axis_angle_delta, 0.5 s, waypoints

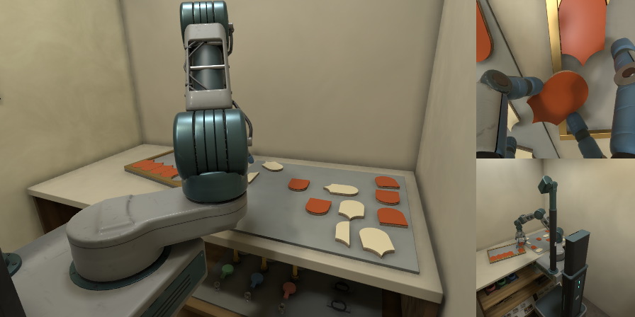R 567 98 61, 1 -2 -100, 89 46 0, 51, tips 0 -35 157, 97 0 156, 0 35 157, -97 0 156. Base. Camera -201 -356 379, 84 43 -33, 44 -90 -5

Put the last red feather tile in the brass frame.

position: -5.4 10.3 -0.7; rotation: 0.00 0.00 1.00 45.7; gripper: 3.7; thumb: 0.0 0.7 -0.2; index: 0.0 0.0 0.0; middle: 0.0 -1.2 -0.5; ring: 0.0 0.0 0.0
base: 0.0 0.0 0.0
